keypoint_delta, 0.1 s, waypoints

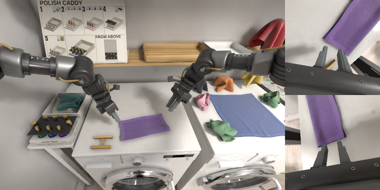R 144 463 429, -46 86 -22, -15 17 97, 26. L -135 483 377, 28 96 -4, 62 -21 -76, 27. Base. Head -3 41. Camera 557, 0 66 75, 100 0 0

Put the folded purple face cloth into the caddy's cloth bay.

R516496491478493511482490512 L505498491501502519491499510 E505497
